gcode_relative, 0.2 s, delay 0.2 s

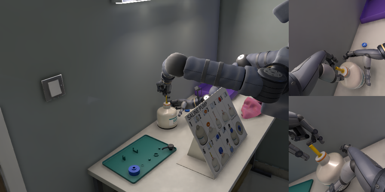R 638 69 86, 31 87 -39, 94 -33 0, 96, tips 15 -30 113, 21 123 113, 4 123 114, -13 124 110, -29 119 91. L 647 98 183, 3 -1 -100, -82 57 -3, 34, tips 15 -17 127, 18 -83 128, 5 -51 105, -10 -42 58, -22 -41 52. Base. Camera -217 1121 775, 66 -64 -40, -71 -70 -6

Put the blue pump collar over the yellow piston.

T2 G91 G1 X0.0 Y0.0 Z0.0 A0.0 B0.0 C0.0 S96.0
T2 M100 (thumb) 0.0 1.5 -0.9
T2 M100 (index) 0.1 -2.2 -1.2
T2 M100 (middle) 1.7 -7.6 -1.0
